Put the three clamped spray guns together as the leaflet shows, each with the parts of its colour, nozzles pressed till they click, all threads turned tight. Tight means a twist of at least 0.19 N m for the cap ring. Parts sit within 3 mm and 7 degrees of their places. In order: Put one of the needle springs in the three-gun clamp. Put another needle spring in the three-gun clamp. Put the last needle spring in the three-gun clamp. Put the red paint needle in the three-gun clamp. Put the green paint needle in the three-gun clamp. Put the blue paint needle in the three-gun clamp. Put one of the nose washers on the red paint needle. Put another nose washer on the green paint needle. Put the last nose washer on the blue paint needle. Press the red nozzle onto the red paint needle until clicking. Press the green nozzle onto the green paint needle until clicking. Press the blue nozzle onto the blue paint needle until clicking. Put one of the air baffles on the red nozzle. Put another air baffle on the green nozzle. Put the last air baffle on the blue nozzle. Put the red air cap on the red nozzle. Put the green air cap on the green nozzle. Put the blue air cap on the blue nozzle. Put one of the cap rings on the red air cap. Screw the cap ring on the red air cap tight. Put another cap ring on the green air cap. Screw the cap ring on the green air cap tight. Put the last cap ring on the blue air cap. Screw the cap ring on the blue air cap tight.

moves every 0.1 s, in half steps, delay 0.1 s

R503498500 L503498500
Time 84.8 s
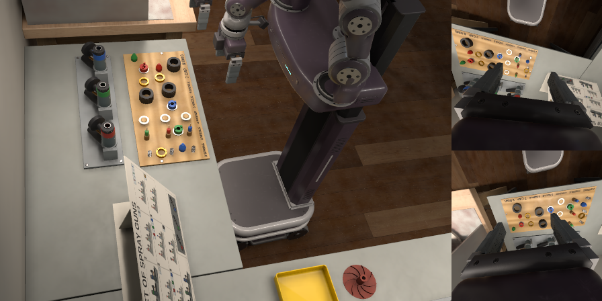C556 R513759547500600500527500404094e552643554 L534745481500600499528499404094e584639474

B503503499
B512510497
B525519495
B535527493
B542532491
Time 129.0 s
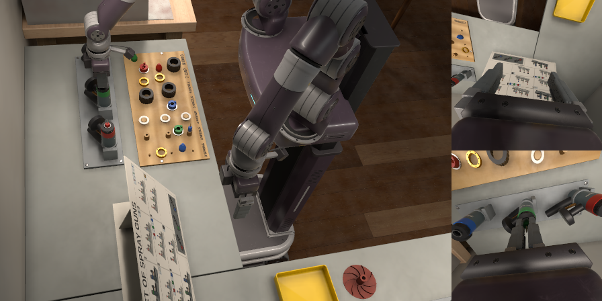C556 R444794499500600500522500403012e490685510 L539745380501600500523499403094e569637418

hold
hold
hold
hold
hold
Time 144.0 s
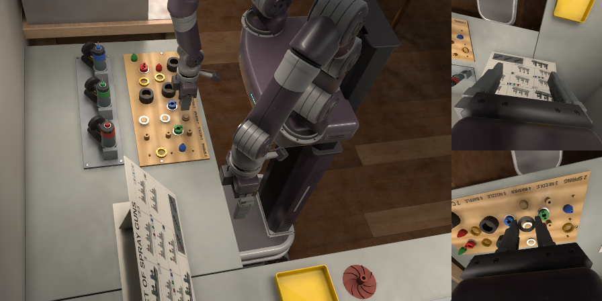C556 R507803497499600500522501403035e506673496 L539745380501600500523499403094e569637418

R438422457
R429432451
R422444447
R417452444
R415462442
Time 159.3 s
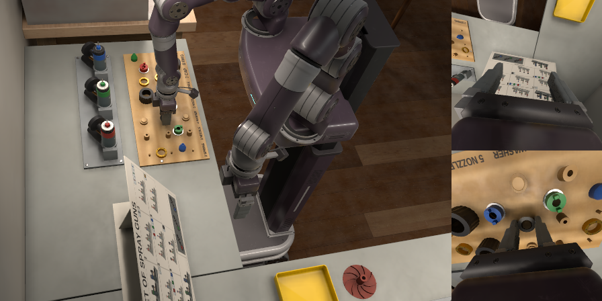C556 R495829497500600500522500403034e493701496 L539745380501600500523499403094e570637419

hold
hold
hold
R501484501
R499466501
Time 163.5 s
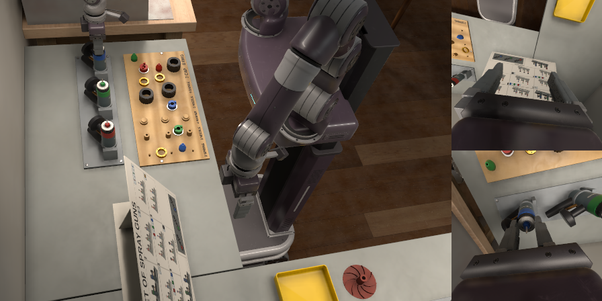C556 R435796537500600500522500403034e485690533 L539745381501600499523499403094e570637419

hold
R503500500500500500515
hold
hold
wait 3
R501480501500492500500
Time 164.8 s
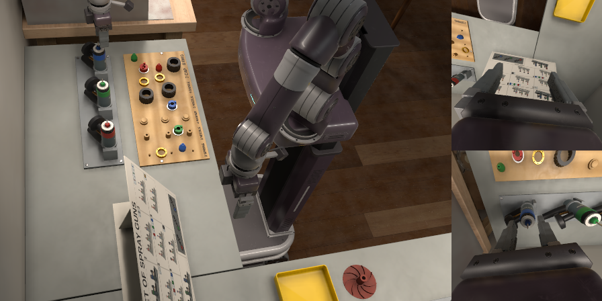C556 R442786540499600500541500409038e491677535 L539745381501600500523499403094e570637419

R597520532501472499500
R597536532500474497500
R595550534500474497500
R591556532501474499500
R585562529501474499500
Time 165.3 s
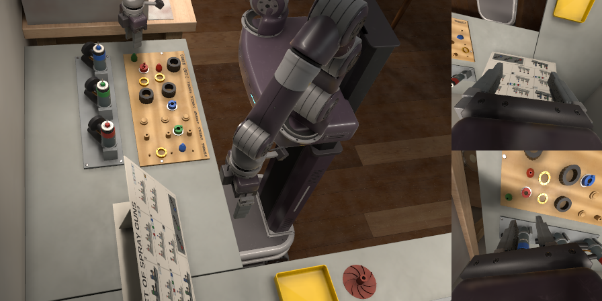C556 R468796549500600500562500422038e495675542 L539745381501600500523499403094e570637419

R580568526500474500500
R572574523500474500500
R560574520501474499500
R541564514501474499500
R521548508501474501500
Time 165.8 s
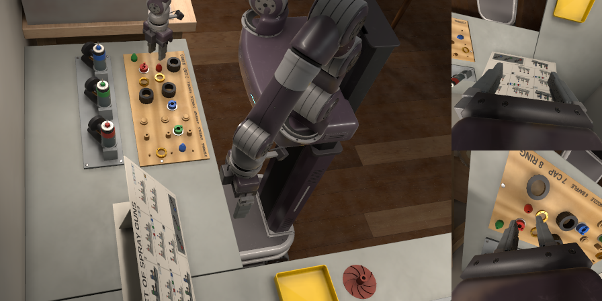C556 R484815554501600500579499439038e493688551 L539744381501600500523499403094e570637419

R507530504501482501500
R503514500500492500500
R501504499500496500500
hold
hold
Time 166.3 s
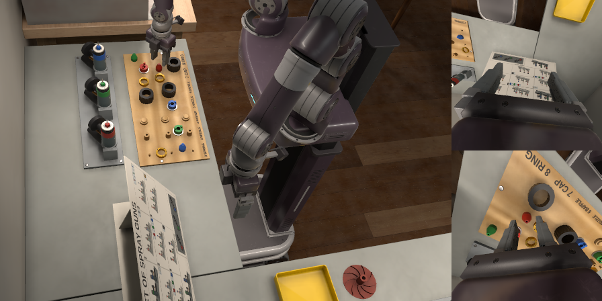C556 R485820554500600500585500447038e493693552 L539745381501600499523499403094e570637419

hold
hold
hold
R501498499
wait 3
R501510499
R500524497e506528495 Le500498500
R499534499e507536493 Le500496500
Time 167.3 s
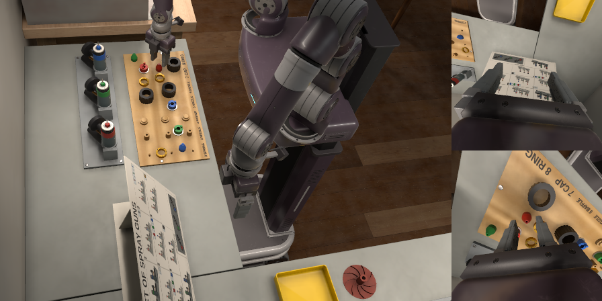C556 R485823554500600500585500447038e493696551 L539744381501600499523499403094e570637419

R500536500
R503530500
R503520500
R501510499
R500504500
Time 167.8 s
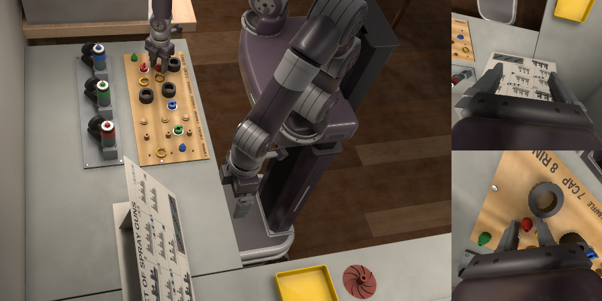C556 R485830554500600500585500447038e493703551 L539745381501600499523499403094e569637419

hold
hold
R503498500500500500472
hold
hold
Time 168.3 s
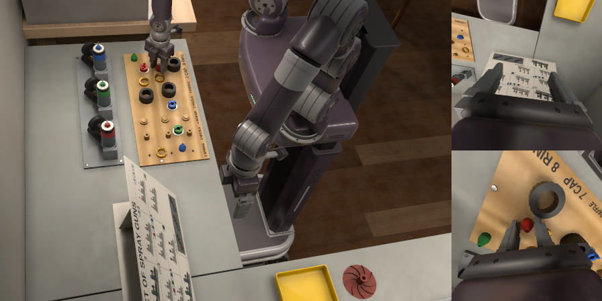C556 R485830554500600500585500447023e493703551 L539745381501600499523499403094e569637419

hold
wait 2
R501482499501502501500
R503460497501504501500
R502434493500508500500e503438492 Le500502500
R499416487499514499500e497418489 Le500504500
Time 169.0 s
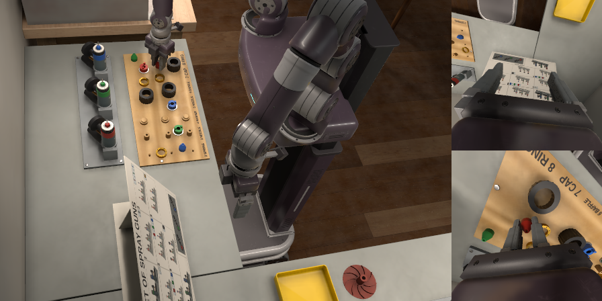C556 R485822553499600500583501444023e494695550 L539745381501600499523499403094e569637419

R494404476499516499500e502408476 Le500504500
R491400464500516500500e512406464 Le500504500
R486400450500518500500
R483408439499518499500
R479418429499516499500
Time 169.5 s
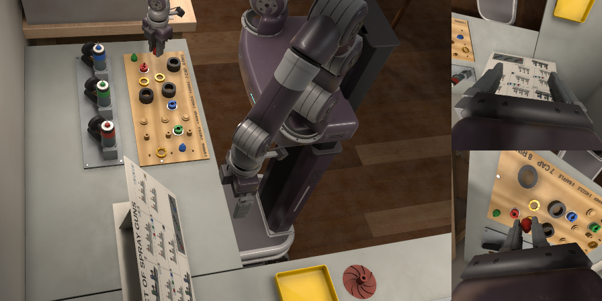C556 R481797543499600501573501432023e499671539 L539744381501600499523499403094e570638419

R475426419499516499500
R471438411499516499500e515472461 Le497494497
R469446406497518500500
R469456400497518500500
R467464399497516500500
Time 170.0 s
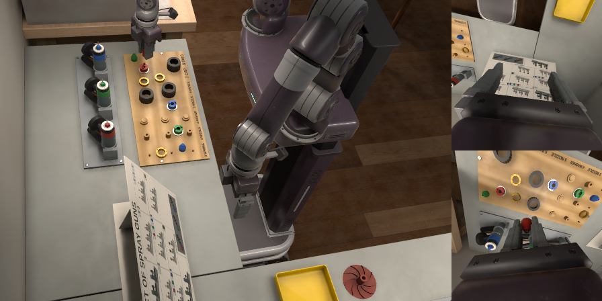C556 R473781520500600501562501421023e504661522 L539745381501600499523499403094e569637418

R468472396499516499500
R466478394500516500500
R466486394499518501500
R466492394497518500500
R465498393497516500500
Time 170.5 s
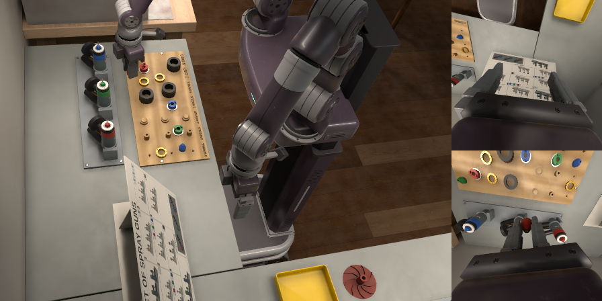C556 R464777492500600501548501412023e504664506 L539745380501600499523499403094e569637419

R465504393497516500500
R466512394499518501500
R466520400499518501500
R471528411497516503500
R477536429497516503500
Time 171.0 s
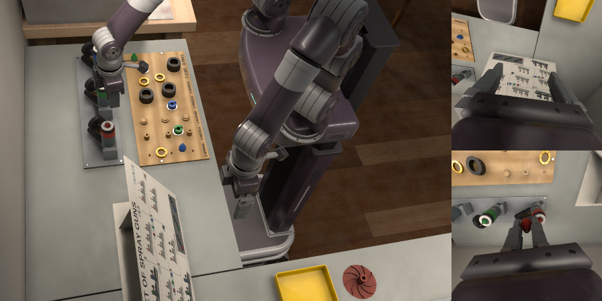C556 R455781465500600501534501406023e500677491 L539745380501600500523499403094e569637419

R487540457499518501500
R495540483497516500500
R499528499497512500500
R501516501499506501500
R501506501
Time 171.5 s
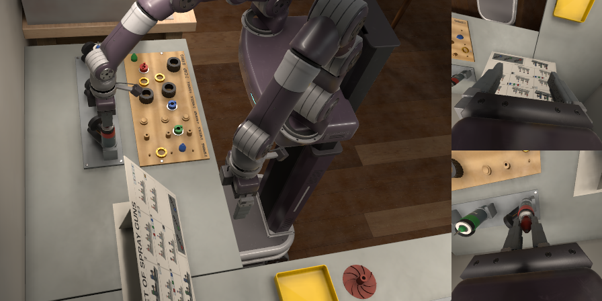C556 R453789460500600500523500403023e498686488 L539745380501600500523499403094e569637419

hold
hold
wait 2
R501498504
hold
R501498504
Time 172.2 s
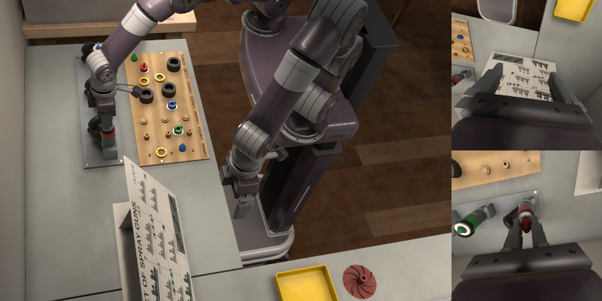C556 R453790460500600500523500403023e498687488 L539745380501600500523499403094e569637419

hold
hold
R503504503 Le507510507
R501510504
R501510504
R501508501
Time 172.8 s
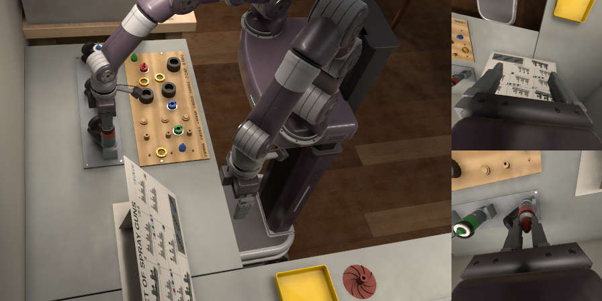C556 R453791460500600500523500403023e498688488 L539745380501600499523499403094e570638420

R501512501
R501510501
R501510501
R503510503
R503514503
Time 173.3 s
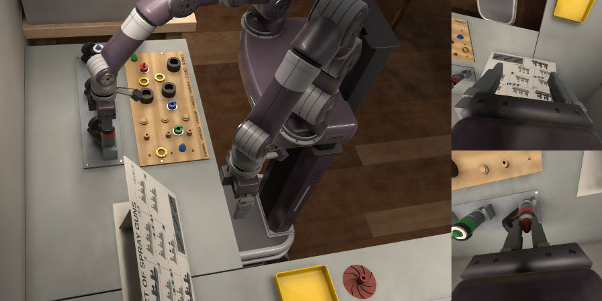C556 R453794460500600500523500403023e497690487 L539745380501600500523499403094e570638420

R503518503
R503522503
R503526503
R503528503
hold
